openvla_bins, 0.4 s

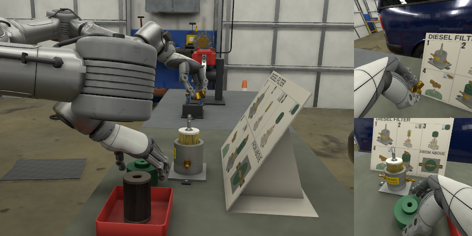R -88 120 885, 9 71 69, 98 6 -19, 88, tips 10 0 134, 25 104 136, 6 105 135, -11 106 132. L 65 -76 1103, 25 95 -19, -84 11 -53, 12, tips 16 -34 134, 25 -63 135, 7 -61 135, -11 -56 131. Camera 376, 2 -97 -24

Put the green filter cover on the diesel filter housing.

129 135 134 128 128 128 183 129 132 128 128 124 128 128 123 128 128 124 128 128 128 128 128 128 128 1 128 128 128 128 128 128 128 128 128 128 128 128
